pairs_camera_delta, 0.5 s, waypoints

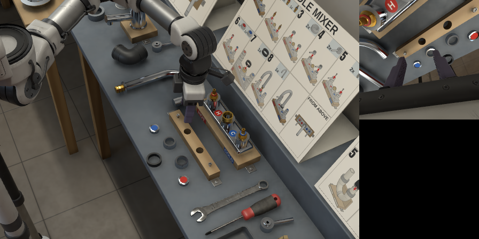R 19 -26 1322, -11 65 75, 10 76 -64, 52. Base. Camera 1108, 0 -64 -77

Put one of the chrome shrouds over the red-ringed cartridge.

position x=-36 y=+53 z=+13 rotation rx=+0.2 ry=-9.7 rz=-5.5 | base forward=-1 left=+0 turn_left=+0.0
